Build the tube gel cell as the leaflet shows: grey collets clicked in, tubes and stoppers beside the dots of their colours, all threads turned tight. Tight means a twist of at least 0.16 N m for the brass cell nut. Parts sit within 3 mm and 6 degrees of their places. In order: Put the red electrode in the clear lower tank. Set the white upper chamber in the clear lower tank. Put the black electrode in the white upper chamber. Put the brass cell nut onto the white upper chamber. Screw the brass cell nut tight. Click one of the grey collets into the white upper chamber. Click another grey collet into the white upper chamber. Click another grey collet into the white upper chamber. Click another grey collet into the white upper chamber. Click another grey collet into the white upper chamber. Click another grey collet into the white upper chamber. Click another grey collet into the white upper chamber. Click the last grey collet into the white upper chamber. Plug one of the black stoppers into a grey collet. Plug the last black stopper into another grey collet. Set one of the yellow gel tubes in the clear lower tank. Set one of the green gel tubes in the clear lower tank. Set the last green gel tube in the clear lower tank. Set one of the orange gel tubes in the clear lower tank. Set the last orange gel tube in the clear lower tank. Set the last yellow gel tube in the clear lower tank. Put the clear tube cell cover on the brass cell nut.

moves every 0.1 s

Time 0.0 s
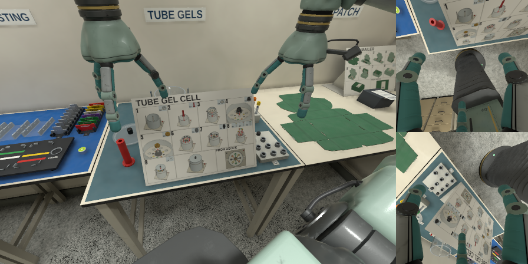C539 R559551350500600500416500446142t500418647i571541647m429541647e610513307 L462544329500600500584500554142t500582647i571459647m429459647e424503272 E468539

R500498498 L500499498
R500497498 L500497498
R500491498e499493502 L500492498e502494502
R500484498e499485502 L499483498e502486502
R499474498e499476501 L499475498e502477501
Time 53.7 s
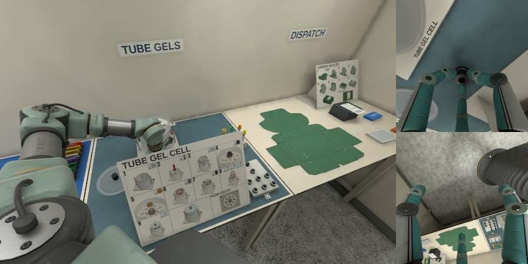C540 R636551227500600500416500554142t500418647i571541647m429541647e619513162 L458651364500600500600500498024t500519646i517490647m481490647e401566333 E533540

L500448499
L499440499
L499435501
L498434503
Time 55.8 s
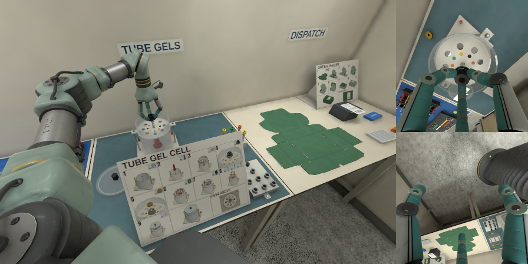C540 R636551227500600500416500554142t500418647i571541647m429541647e619513162 L445609407500600500600500493024t500519646i517490647m481490647e415551343 E533540

L500504499500500502500
L501509499501500504500
L501514499501501505500
L501515498501503505500
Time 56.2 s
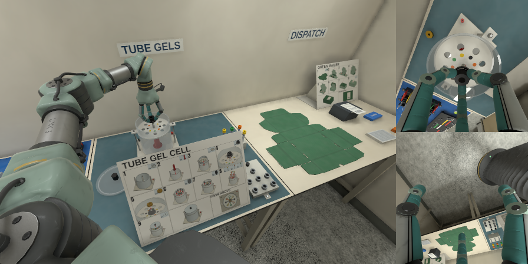C540 R636551227500600500416500554142t500418647i571541647m429541647e619513162 L445611407497600500600503493024t500519646i517490647m481490647e416552343 E533540

L501514498500508503500
L500513498500514501500
L500512499500519500500
L499511499500521500500
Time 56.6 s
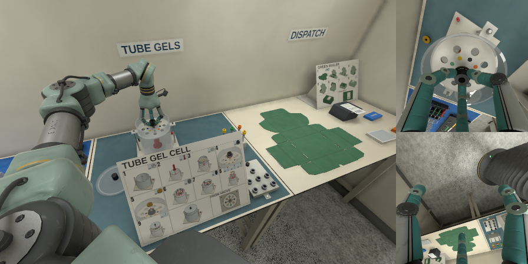C540 R636551227500600500416500554142t500418647i571541647m429541647e619513162 L445617407495600501597506476024t500519646i517490647m481490647e416554343 E533540

L499511498500521500500
L499511498500520500500
L500509498500517500500
L500506499500512500500
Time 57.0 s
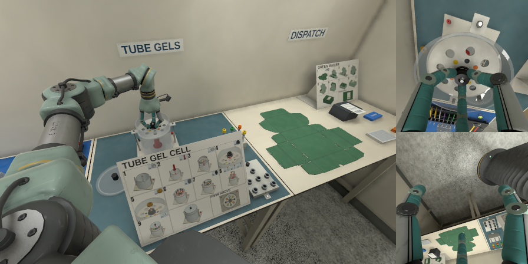C540 R636551227500600500416500554142t500418647i571541647m429541647e619513162 L445621407495600502589506455024t500519646i517490647m481490647e416556343 E533540

L500502499500507500500
hold
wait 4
Lt500489495i483510490m518510490
Lt500496498i492505495m509505495
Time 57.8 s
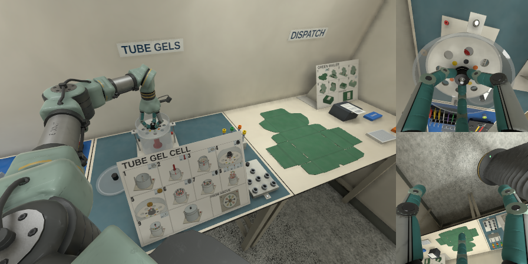C540 R636551227500600500416500554142t500418647i571541647m429541647e619513162 L445621407495600503587506451024t500519646i517490647m481490647e416556343 E533540

Lt500505500i502499499m499499499
Lt500508501i506497500m495497500
Lt500508501i507496500m494496500
Lt500505501m496497501
